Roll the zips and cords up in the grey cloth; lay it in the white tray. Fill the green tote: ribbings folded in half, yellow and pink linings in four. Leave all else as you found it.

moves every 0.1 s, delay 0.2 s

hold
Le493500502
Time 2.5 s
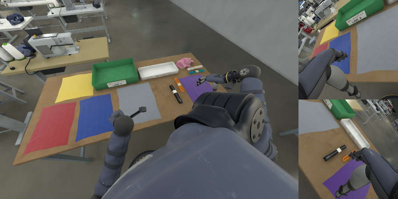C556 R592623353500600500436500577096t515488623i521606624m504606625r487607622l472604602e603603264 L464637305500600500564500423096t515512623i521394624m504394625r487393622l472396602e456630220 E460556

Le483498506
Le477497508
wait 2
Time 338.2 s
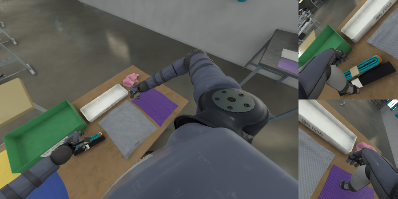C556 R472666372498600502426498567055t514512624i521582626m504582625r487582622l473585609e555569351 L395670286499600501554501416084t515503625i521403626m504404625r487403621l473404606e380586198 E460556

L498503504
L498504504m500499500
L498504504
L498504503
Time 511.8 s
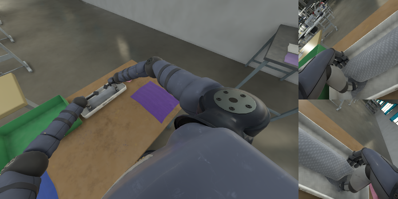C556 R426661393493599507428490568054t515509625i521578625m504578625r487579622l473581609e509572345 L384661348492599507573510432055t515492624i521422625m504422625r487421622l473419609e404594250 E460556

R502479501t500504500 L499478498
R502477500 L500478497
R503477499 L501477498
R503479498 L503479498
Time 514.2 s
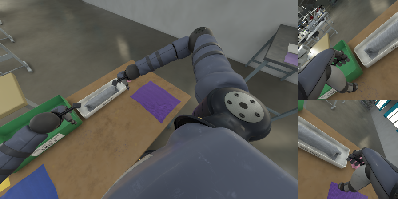C556 R463626363493600507434490575068t515505625i521588625m504588625r487589622l473588609e555549354 L394626302493599508566510425068t515495624i521412625m504412625r487411622l474412609e379583208 E460556

R527497476i500502500m500502500r500502500l499504499e522500495 L505496466499502500500i500498500m500498500r500498500
R522499480500501500500m500501500e518500495 L504498471t500501500
R518500484499501500500 L503499476499501499500
R513500488499501499500 L503500482
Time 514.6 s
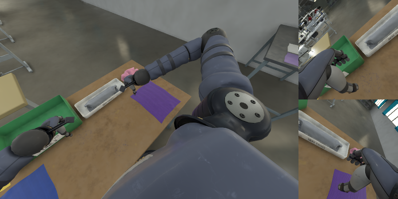C556 R474625353493600507436490576071t514504625i521590626m504590625r487591622l473591609e565549351 L396625288494600507564510424071t515496624i521410625m504410625r487409622l472409609e377579194 E460556

R510500492 L502500488
R505500496 L501500494500501500500
hold
hold
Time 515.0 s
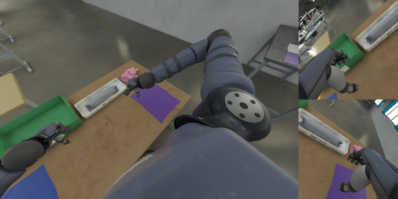C556 R477625350494600507436491577071t514504625i521590626m504590625r487591622l472592608e569550350 L397625283494600507563509423071t515496624i521410625m504410625r487409622l472409609e377578189 E460556

hold
B500500498
B500500493
B500500484
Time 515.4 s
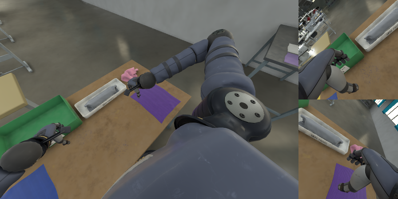C556 R477625350495600507436491577071t514504625i521590626m504590625r487591622l472592608e569550350 L397625283495600507563509423071t515496624i521410625m504410625r487409622l472409609e377578188 E460556

B500500474
L501500501 B500500466
R502500501 B500500459
L501500501 B500500452
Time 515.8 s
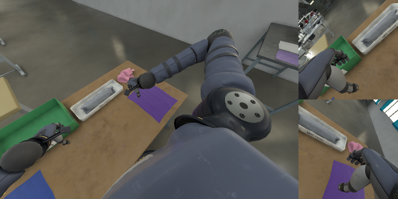C556 R477625350495600507436491577071t514504625i521590626m504590625r487591622l472592608e567550351 L397625283495600507563509423071t515496624i521410625m504410625r487409622l472409609e378578186 E460556

B500500444
B500500438
R501500500500501500500 B500500433
B500500428
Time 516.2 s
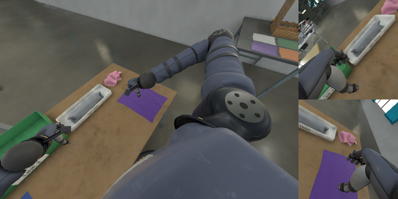C556 R478625351495600507436491577071t514504625i521590626m504590625r487591622l472592608e569550350 L397625284495600507563509423071t515496624i521410625m504410625r487409622l472409609e378578189 E460556

B500500424
B500500421
B500500418
B500500416
